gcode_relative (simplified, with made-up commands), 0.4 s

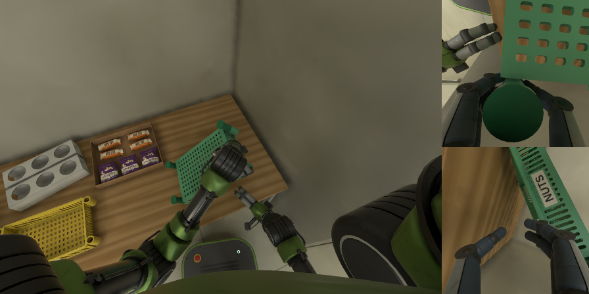R 333 -128 126, 82 47 -33, 11 44 89, 29, tips 0 -24 146, 12 23 147, -12 23 147. L 398 -145 253, 5 -41 -91, 99 13 0, 20, tips 0 18 144, 12 -21 146, -12 -19 146. Base. Camera 97 -11 921, 50 -7 -86, -14 -99 0

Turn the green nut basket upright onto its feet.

T1 G91 G1 X54.0 Y-33.2 Z59.9 A-8.6 B6.6 C-3.0 S30.2
T2 G91 G1 X4.0 Y33.9 Z65.4 A-20.5 B-2.5 C0.2 S5.4
